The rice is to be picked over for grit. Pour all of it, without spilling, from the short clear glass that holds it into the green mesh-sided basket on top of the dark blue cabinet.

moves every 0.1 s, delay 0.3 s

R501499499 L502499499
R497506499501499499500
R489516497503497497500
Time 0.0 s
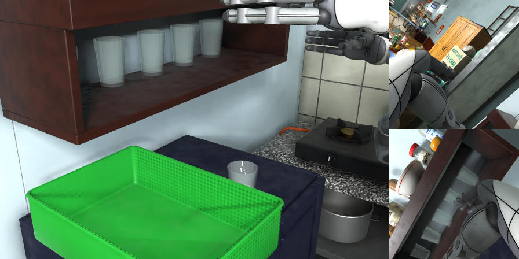C522 R581543497407491466465505594104t509490633i525612635m507613635r489613631e650625527 L521509375422514562563513576104t509510633i525388635m507387635r489387631e590510445

R481526495505494495500
R476534493506492493500e521512507
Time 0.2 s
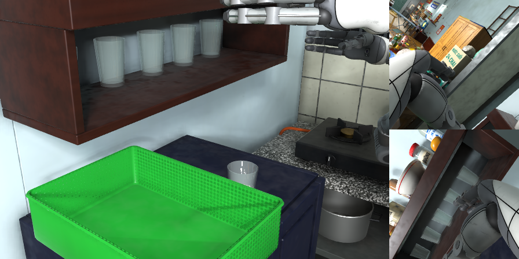C522 R580544497407491465465504594104t509490633i525612635m507613635r489613631e650625527 L521509375422514562563513577104t509510633i525388635m507387635r489387631e590510445

R473539492508490491500
R472542492509489490500
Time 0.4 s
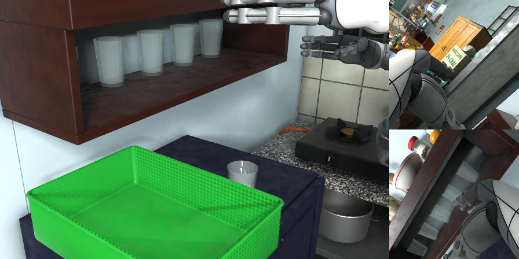C522 R578547496407493463463503593104t509490633i525612635m507613635r489613631e652627527 L521509375422514562563513576104t509510633i525388635m507387635r489387631e590510445

R472543491509489490500e516502511
R473543491509489489500e512496513
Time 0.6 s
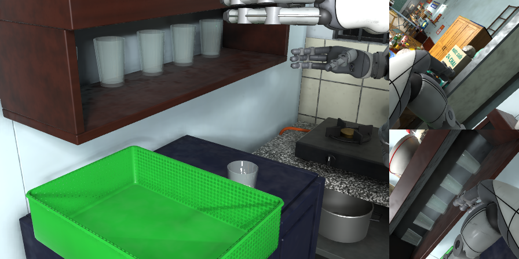C522 R571557494410502456456501590104t509490633i525612635m507613635r489613631e656630528 L521509375423514562563513576104t509510633i525388635m507387635r489387631e590510445

R474542492510488489500e508491514
R475540492510488489500e504488514
